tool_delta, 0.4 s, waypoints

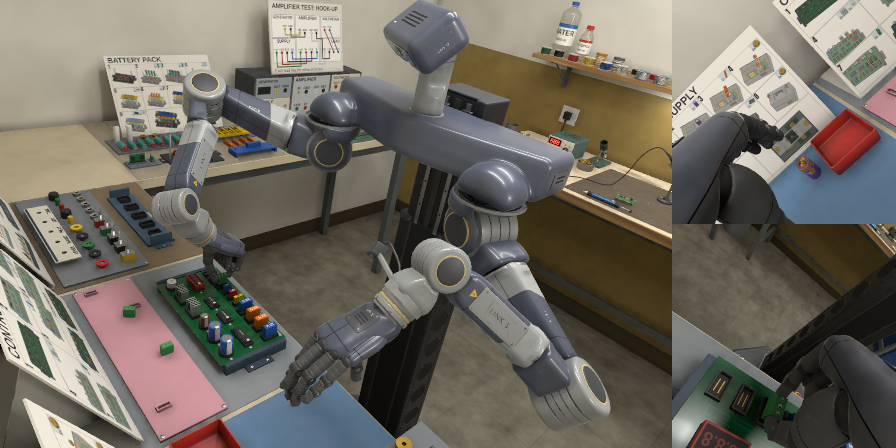R -164 684 945, 0 100 0, 76 0 65, 9, tips 15 30 124, 16 63 125, 7 45 63, -10 42 56, -22 42 51. L 60 550 531, -17 98 -9, 86 20 48, 96, tips 15 12 123, 21 -106 124, 4 -106 125, -13 -107 122, -28 -104 102. Base. Camera 741, 7 48 87, 99 -14 0

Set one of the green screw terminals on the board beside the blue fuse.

R500499503499501502491t501510497i501490497m500500500r500500500l501499501 L500500500 B500500500
